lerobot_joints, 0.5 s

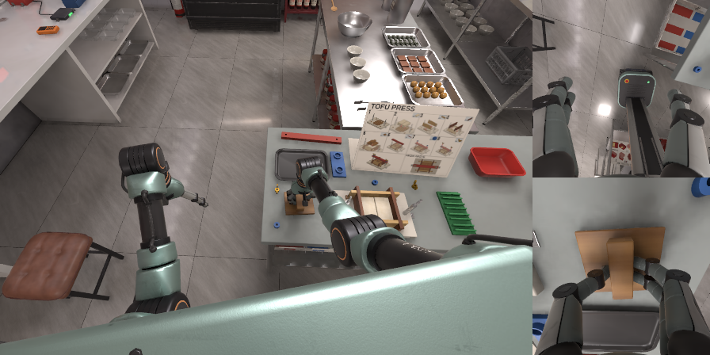R joints 24 -2 45 -2 -69 -81, 513 -219 833, 0 0 -100, 13 99 0, 24, tips 0 -21 145, 12 21 146, -12 21 146. L joints 9 -10 107 -10 -115 87, 449 194 1056, 0 0 -100, 0 -100 0, 126, tips 0 75 145, 12 -74 147, -12 -74 147. Torso joints 942. Base. Camera 122 -12 1688, 52 -9 -85, -17 -99 0
{"right_j1.pos": 24.0, "right_j2.pos": -1.9, "right_j3.pos": 44.8, "right_j4.pos": -2.0, "right_j5.pos": -68.7, "right_j6.pos": -80.9, "right_grip.pos": 19, "right_thumb_x.pos": 0.0, "right_thumb_y.pos": -20.5, "right_thumb_z.pos": 145.0, "right_index_x.pos": 11.5, "right_index_y.pos": 20.9, "right_index_z.pos": 146.3, "right_middle_x.pos": -11.5, "right_middle_y.pos": 20.8, "right_middle_z.pos": 146.2, "left_j1.pos": 8.8, "left_j2.pos": -9.6, "left_j3.pos": 106.7, "left_j4.pos": -10.5, "left_j5.pos": -115.2, "left_j6.pos": 87.0, "left_grip.pos": 100, "left_thumb_x.pos": 0.0, "left_thumb_y.pos": 75.1, "left_thumb_z.pos": 145.4, "left_index_x.pos": 11.5, "left_index_y.pos": -74.1, "left_index_z.pos": 146.5, "left_middle_x.pos": -11.5, "left_middle_y.pos": -74.1, "left_middle_z.pos": 146.5, "t1.pos": 941.8, "forward.pos": 0.0, "left.pos": 0.0, "turn_left.pos": 0.0}

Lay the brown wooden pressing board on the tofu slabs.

{"right_j1.pos": 19.4, "right_j2.pos": -2.2, "right_j3.pos": 60.8, "right_j4.pos": -2.2, "right_j5.pos": -80.0, "right_j6.pos": -81.3, "right_grip.pos": 8, "right_thumb_x.pos": 0.0, "right_thumb_y.pos": -0.2, "right_thumb_z.pos": 136.4, "right_index_x.pos": 11.5, "right_index_y.pos": 4.3, "right_index_z.pos": 140.6, "right_middle_x.pos": -11.5, "right_middle_y.pos": 4.7, "right_middle_z.pos": 140.5, "left_j1.pos": 8.8, "left_j2.pos": -9.6, "left_j3.pos": 106.8, "left_j4.pos": -10.4, "left_j5.pos": -115.2, "left_j6.pos": 87.0, "left_grip.pos": 100, "left_thumb_x.pos": 0.0, "left_thumb_y.pos": 75.2, "left_thumb_z.pos": 145.4, "left_index_x.pos": 11.5, "left_index_y.pos": -74.1, "left_index_z.pos": 146.5, "left_middle_x.pos": -11.5, "left_middle_y.pos": -74.1, "left_middle_z.pos": 146.5, "t1.pos": 941.9, "forward.pos": 0.0, "left.pos": 0.0, "turn_left.pos": 0.0}
